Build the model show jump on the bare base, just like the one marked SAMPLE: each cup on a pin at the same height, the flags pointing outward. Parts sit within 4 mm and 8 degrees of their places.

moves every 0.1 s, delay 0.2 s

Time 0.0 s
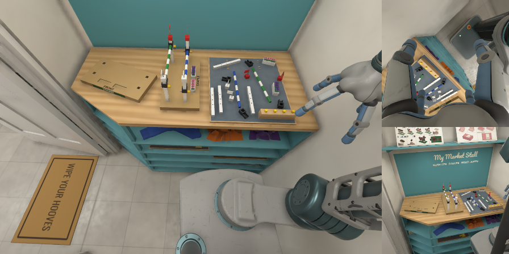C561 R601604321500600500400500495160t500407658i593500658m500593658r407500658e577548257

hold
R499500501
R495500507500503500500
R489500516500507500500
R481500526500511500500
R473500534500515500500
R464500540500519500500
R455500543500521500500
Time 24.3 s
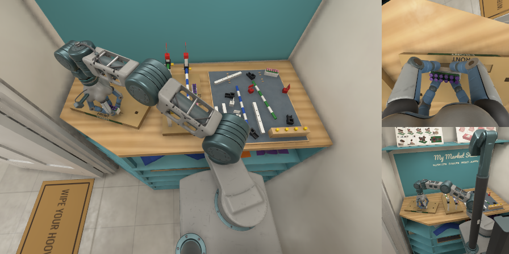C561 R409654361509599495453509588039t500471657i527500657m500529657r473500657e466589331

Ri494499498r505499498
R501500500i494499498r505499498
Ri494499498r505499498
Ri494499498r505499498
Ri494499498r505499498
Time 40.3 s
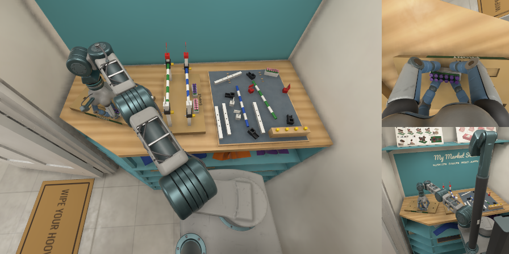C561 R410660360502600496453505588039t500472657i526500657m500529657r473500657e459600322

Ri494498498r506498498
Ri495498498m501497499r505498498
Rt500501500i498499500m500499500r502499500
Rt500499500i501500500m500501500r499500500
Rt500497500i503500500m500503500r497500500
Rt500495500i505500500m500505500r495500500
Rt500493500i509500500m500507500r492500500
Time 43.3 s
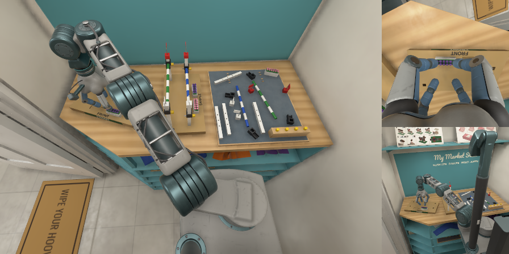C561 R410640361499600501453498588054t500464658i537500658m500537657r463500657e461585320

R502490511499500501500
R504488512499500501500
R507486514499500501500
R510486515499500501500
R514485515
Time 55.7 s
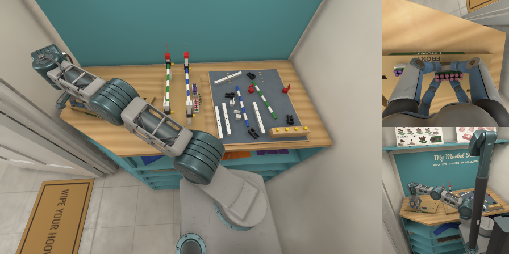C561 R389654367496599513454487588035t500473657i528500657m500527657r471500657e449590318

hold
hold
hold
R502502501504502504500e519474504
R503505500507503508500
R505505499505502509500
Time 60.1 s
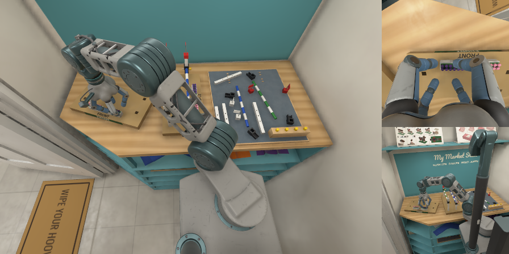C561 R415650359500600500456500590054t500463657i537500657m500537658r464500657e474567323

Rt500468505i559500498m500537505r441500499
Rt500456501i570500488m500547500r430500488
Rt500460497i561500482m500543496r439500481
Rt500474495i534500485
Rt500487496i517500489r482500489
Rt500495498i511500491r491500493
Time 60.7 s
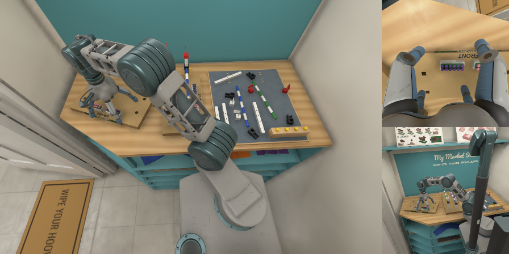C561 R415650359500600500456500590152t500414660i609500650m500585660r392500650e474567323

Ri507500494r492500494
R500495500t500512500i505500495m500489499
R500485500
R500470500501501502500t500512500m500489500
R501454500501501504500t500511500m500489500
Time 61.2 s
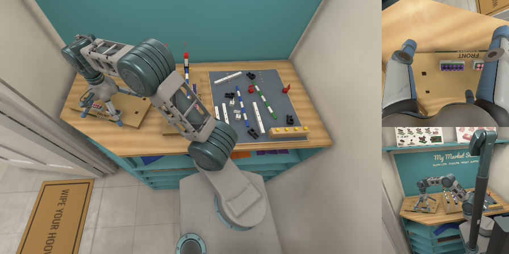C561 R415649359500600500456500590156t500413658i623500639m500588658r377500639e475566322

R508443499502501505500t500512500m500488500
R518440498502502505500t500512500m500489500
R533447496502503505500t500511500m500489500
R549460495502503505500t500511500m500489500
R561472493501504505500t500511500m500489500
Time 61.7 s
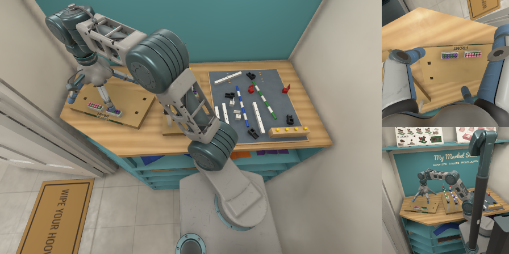C561 R418625359493600503458494591124t500430658i624500638m500573658r376500638e484559319

R566481492500505505500t500511500m500489500e564483474
R567485492500506506500t500512500m500489500e563489472
R567486491500507506500t500512500m500488500
R568486492500508505500t500512500m500488500
R568487493499509505500t500513500m500488500
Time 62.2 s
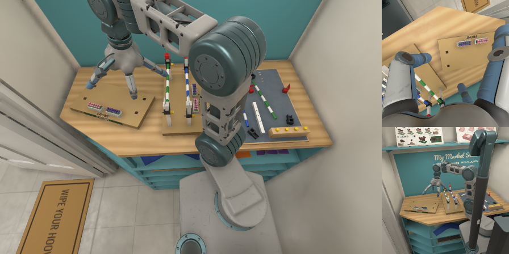C561 R452609355481598508468486594088t500449658i624500638m500556658r376500638e523548303

R566487493498511505500t500513500m500487500
R567488492497512504500t500513500m500487500
R568490492496513502500t500513500m500487500
R568493493495515501500t500513500m500487500
R568497493494517501500t500506500m500487500
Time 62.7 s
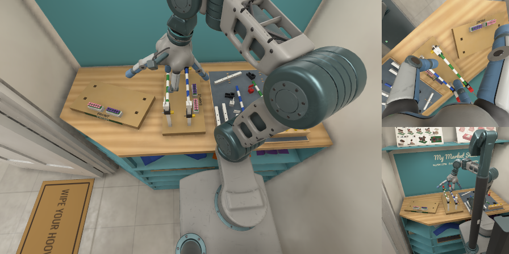C561 R484602352474596512486485598054t500466658i624500638m500540658r376500638e543550291

R568501493493518502500t500503499
R567505492493520502500t500505498i499500501m500494497r501500501
R567510493493522502500t500503500i501500500m500495500r500500499e524498483
R566514493492523502500t500502499i499500501m500496498r501500500e519499482
R565517493492524502500t500503498i496500503m500492497r503500503
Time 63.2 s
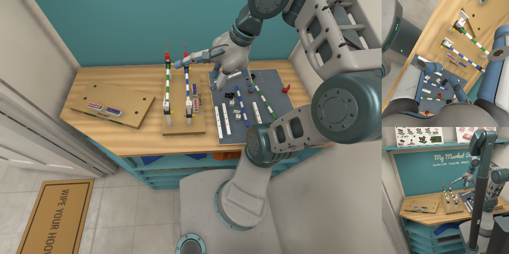C561 R520601348474596512518493598027t500478657i624500638m500524658r376500638e559550283

R563520493493524502500t500501500i499500500m500499500r499500500
R561523493493524502500t500503499i498500502m500496498r501500501
R562525493493525501500t500505498i497500503m500494497r506500505
R562525494493525500500t500499501i502500499m500501501r499500499
R560524494495514497500t500500501i499500501m500498500r501500501
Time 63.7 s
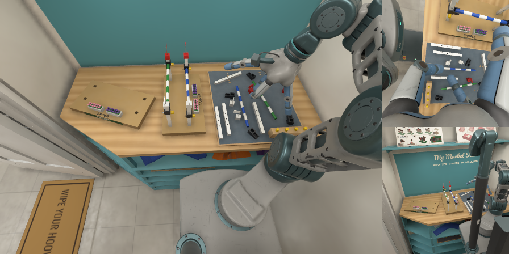C561 R554610344474596510558507581018t500482656i622500639m500518656r377500639e565549275

R557523494499495493500t500495502i504500497m500507503r496500496
R551521495502476490500t500497501m500504502
R542517496505462489500m500504502
R537515496505454489500e513499496
R535514496504452489500
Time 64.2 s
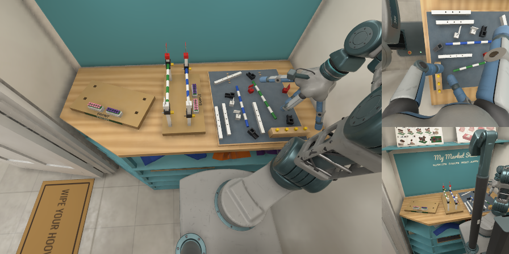C561 R588624340481598507558506581020t500480657i624500638m500520657r377500639e568548276

R535514497503451490500
R534515498502451490500
R534518498501452491500
R534523498500452492500
R530530498500458494500
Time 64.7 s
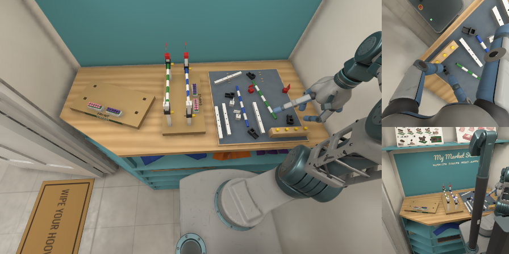C561 R605632338492600502483496598022t500480657i624500638m500521657r376500638e575548277

R522535499500469496500
R513531500500481498500
R505521501500491499500
R500510502
R499503501
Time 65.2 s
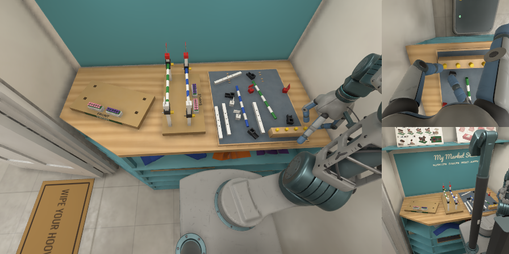C561 R619648337499600500426499567022t500480657i624500638m500521657r376500638e584549284

hold
hold
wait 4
R500501500
R500504500
R500506500
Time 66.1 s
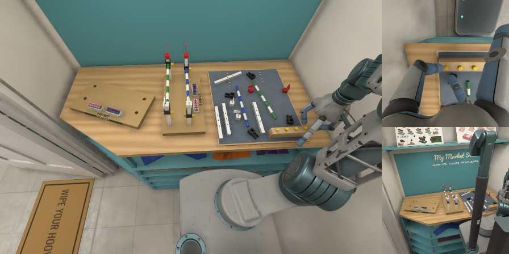C561 R619649337500600500425500567022t500480657i624500638m500521657r376500638e585549285

R500506500
R500505500500500499500
R499505500
R499506500
R500505500
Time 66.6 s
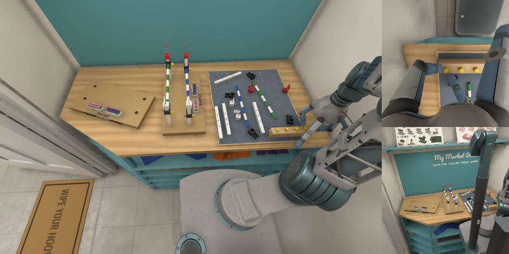C561 R619652337500600500425500567022t500480657i624500638m500521657r376500638e585549286

R500504500
hold
R500502500
hold
R500501500
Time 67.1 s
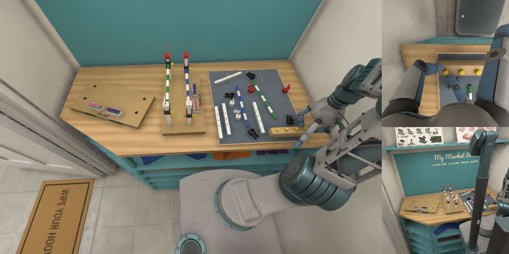C561 R619654337500600500425500567022t500480657i624500638m500521657r376500638e586549287

R500501500
R500501500
R500501500
R500502500
hold
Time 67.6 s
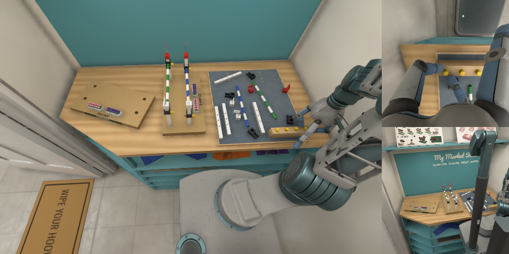C561 R619655337500600500425500567021t500480657i624500638m500520657r376500638e586550287

R500500500
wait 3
Rm500500501
hold
Rt500504500m500496500
Rm500495500
R500500499t500504500m500495500
Rt500504500m500495500
Rt500504500m500495500
Rt500505500m500495500
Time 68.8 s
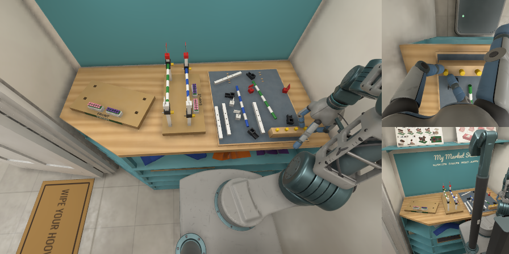C561 R619655337500600500425500567013t500484657i624500638m500516658r376500638e586550287

Rt500501499m500497498
Rt500502498i497500502m500496497r501500502
Ri496500504r502500502
Rt500504499i495500504m500494498r504500504
Ri493500505r507500506
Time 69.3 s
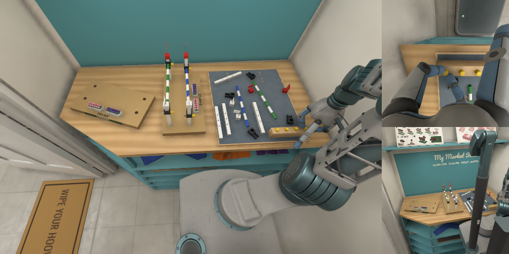C561 R619655337500600500425500567009t500486657i623500639m500514657r376500638e586550287

R500498500
R500496500i495500504r505500504
R500490500
R500484500
R500480500r502500502
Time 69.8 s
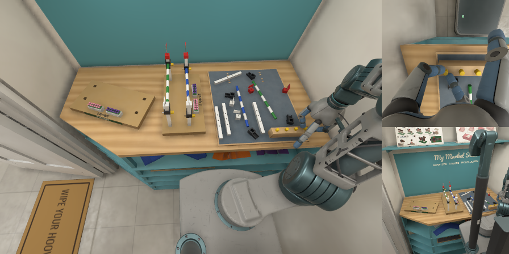C561 R619654337500600500425500567008t500486658i615500645m500514658r384500645e585549286

R499479501
R493482506500499500500
R484487511500496500500r498500498
R475495518500483500500r496500497
R469501524500468501500
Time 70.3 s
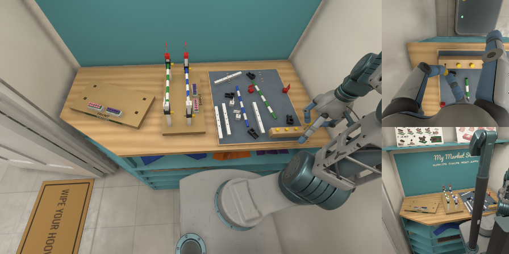C561 R617644338501600500425500566008t500486658i614500646m500514658r386500646e581548283

R466505527500460501500
R464507528500458500500
R463508528500457500500
R463508527500457500500
R464508527500457500500
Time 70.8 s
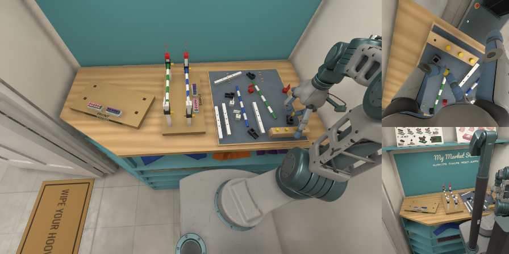C561 R600645351500600500400500508008t500486658i614500646m500514658r382500644e579549291

R464507527501458500500
R467506525501463501500
R473505520500469501500
R482504513500478500500
R490502508501488500500
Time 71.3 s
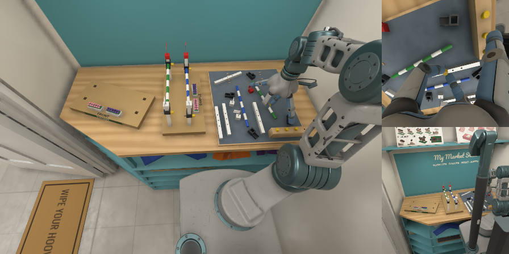C561 R581649365500600500422500438008t500486658i614500646m500514658r382500643e575551303

R496501503501495500500
hold
hold
hold
hold
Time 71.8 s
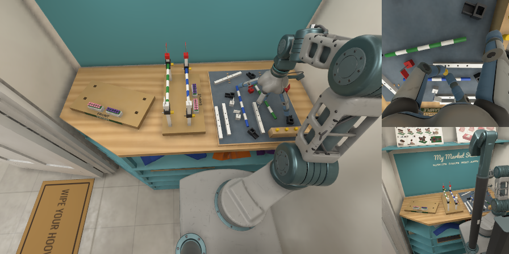C561 R577650368500600500433500425008t500486658i614500646m500514658r382500643e574551305

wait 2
R500500499
R499501497
R498502496
R498502495
R498502495
R498503496
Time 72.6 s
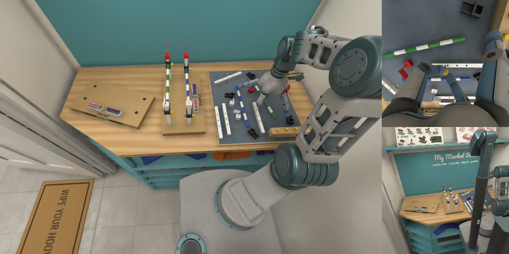C561 R577651367500600500433500426008t500486658i614500646m500514658r382500643e574551304

R499503498
R499504499
R500504500
R500504500
R500505500
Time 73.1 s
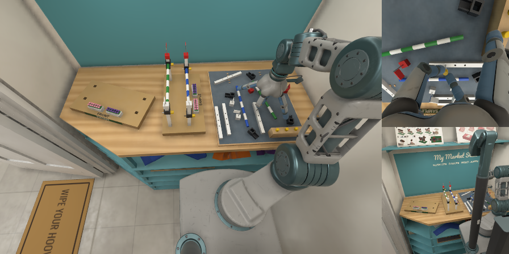C561 R576653366500600500433500426008t500486658i614500646m500514658r382500643e574551304

R500506500
R500505500
R500504500
hold
hold
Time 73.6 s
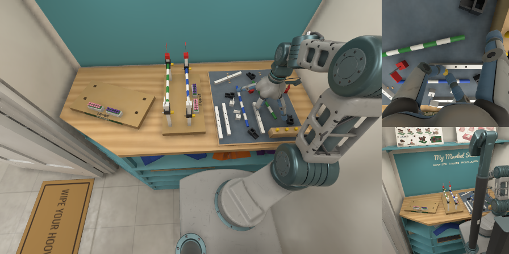C561 R576655366500600500433500426008t500486658i614500646m500514658r382500643e574551305

hold
R500500505
R499500510
R499500511
R500500507
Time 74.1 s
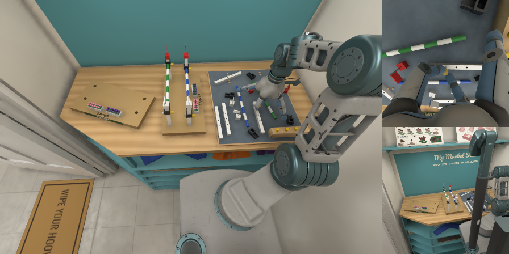C561 R576656368500600500433500426008t500486658i614500646m500514658r382500643e574552307

R500500503
hold
hold
hold
R500499500t500502499m500496498
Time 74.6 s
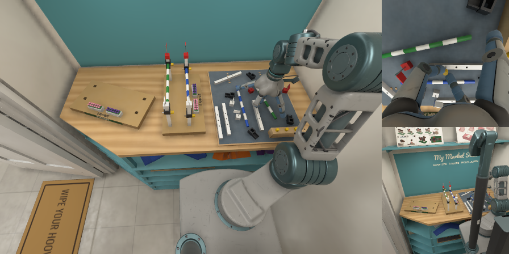C561 R576656370500600500433500426008t500486658i614500646m500514658r382500643e574552308

R500498500t500501499m500499499
Rt500499500m500501500
R500498501t500497500m500503500
R500495503500502500500t500495500m500505500
R499493506500506500500t500491499i505500496m500509499r497500498
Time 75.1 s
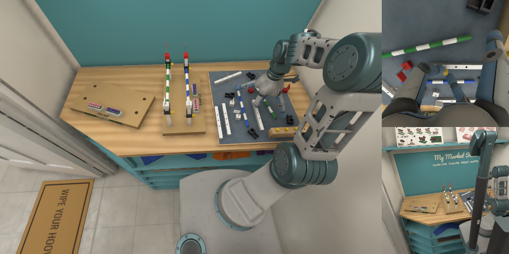C561 R576655370500600500433500426011t500485658i614500646m500515658r382500643e574552308

R499497510500518500500t500494500i507500494m500507500r496500496
R499503513500532500500i508500493m500504499r495500496
R499509514499542500500i506500495
R499513513499544500500i504500497r497500498e500507518
R500518512500534500500
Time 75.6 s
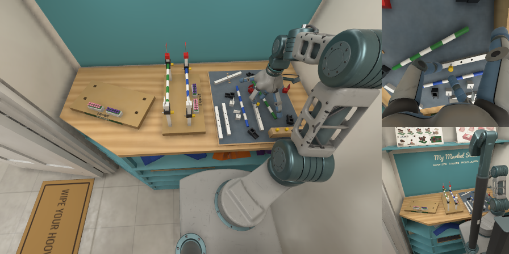C561 R575655375500600500408500461026t500477658i621500640m500523657r378500640e572553313

R500522508501521500500i501500499
R499519505501509500500
R500512502
R501505500500500500500
hold
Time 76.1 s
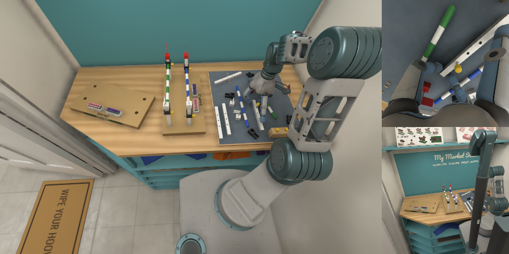C561 R575664379500600500400500495026t500477658i624500638m500523657r376500639e573557321

hold
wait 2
Rt500506499m500496500
hold
Rt500505500m500496500
Rt500504500m500496500
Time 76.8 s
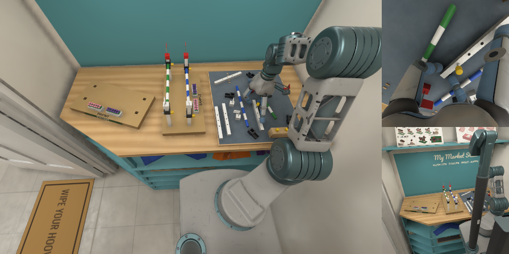C561 R575665379500600500400500495020t500482657i624500638m500520657r376500639e573557321

Rt500504500m500496500
Rt500505500m500496500
Rt500505500m500495500
Rt500501499m500497499
Ri498500502m500497498r502500501
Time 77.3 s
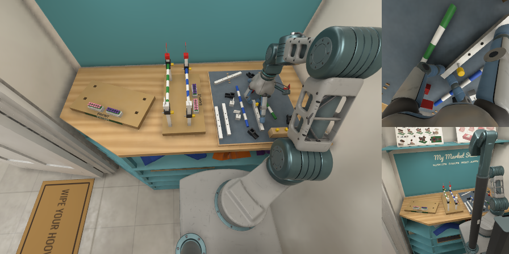C561 R575665379500600500400500495011t500487658i624500638m500517658r376500639e573557321

Ri497500503r503500502
R500494500i496500503r504500503
R500484499t500502499m500498499r504500504
R500470498
R500457497i496500503r504500503
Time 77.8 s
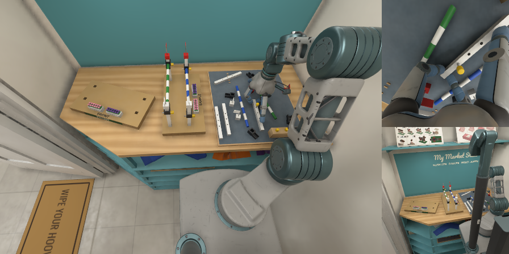C561 R575662379500600500400500495011t500486657i620500641m500516657r380500641e573556319

R500450492r502500501
R500449486
R501454476i498500502r501500501
R502463464
R502473455
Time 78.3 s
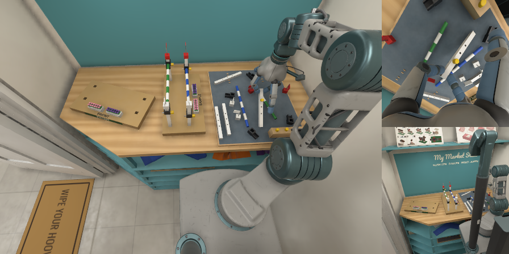C561 R575639374500600501400500495011t500486657i617500644m500516657r383500644e572551308

R503482449
R502486452
R502485461
R501485475
R500487489
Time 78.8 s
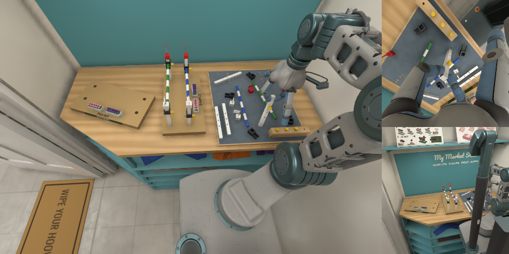C561 R577626349500600501400500495011t500486657i616500645m500516657r384500645e573548278

R500491497
hold
hold
hold
hold
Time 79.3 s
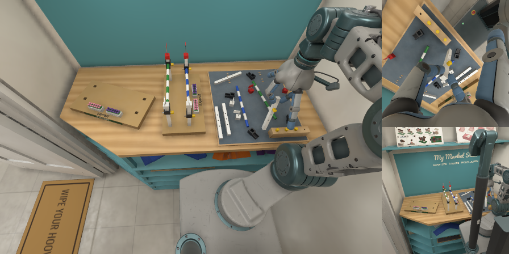C561 R577622346500600500400500495011t500486657i616500645m500516657r384500645e573548275

hold
hold
hold
R492495503501501500500t500503498i498500501m500495497r501500501
R482489506502502500500t500504498i496500503m500494497r503500502
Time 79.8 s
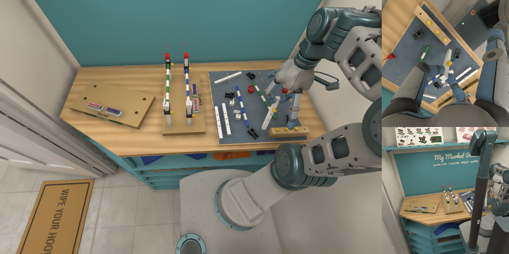C561 R577622346500600500400500495011t500486657i616500645m500516657r384500645e573548275

R468481510505503501500i494500504
R458476513509504502500i493500505
R452472515511504503500r504500503
R449470516511505505500i495500503r506500504e505503503
R447470516509505507500
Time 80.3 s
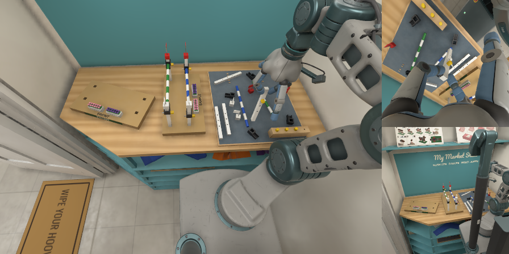C561 R559611352498599512400498501010t500486657i609500650m500516657r388500648e573550273

R447470516508505508500r502500501
R445472517507504508500i498500501r502500501
R444475518505504508500
R444478518503504508500r503500501
R443481519502504508500
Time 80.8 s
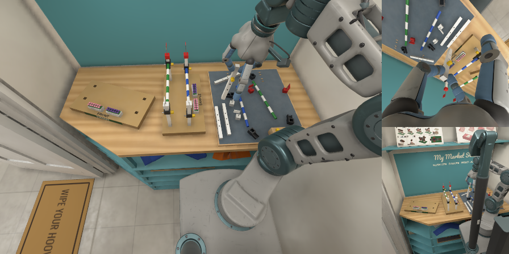C561 R530596362487596526402484509010t500486657i605500652m500516657r393500651e571550282

R441484519501504507500
R440488519500504507500
R440492519499504506500
R441495519498504506500
R440499520498504505500
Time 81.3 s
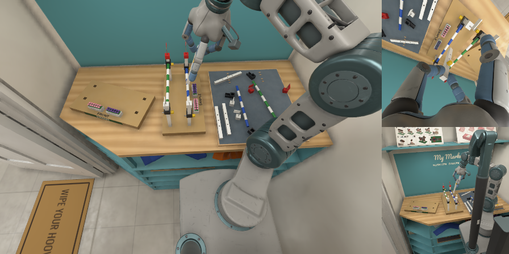C561 R498588372478593528405473517010t500486657i605500652m500516657r395500652e556548300

R440503520498504504500
R439506520499504504500
R441510520499504504500
R448521518496503503500
R458535515494502502500
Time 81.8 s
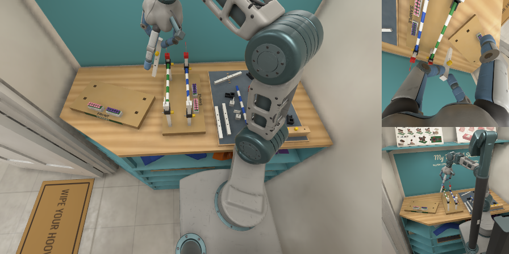C561 R469589381474593526409467525010t500486657i605500652m500516657r395500652e538550315

R475549510494500503500
R490555504495498505500e506511512
R500551501495498505500
R502542501493499503500
R500528500491499499500
